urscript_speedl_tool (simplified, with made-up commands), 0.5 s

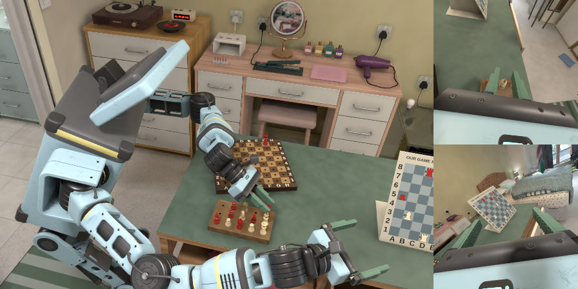R 357 680 527, 93 8 35, 34 15 -93, 110. L 173 817 779, 73 56 -40, -48 0 -88, 26. Base. Camera 1848, 1 60 80, 100 -2 0

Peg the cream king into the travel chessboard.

right: speedl(in_tool([0.000, 0.000, 0.000, 0.00, 0.00, 0.00]), a=5)
right: rq_move(0)
left: speedl(in_tool([-0.013, 0.003, 0.008, 0.00, 0.00, 0.00]), a=5)
left: rq_move(195)
set_base([0.000, 0.000, 0.000])
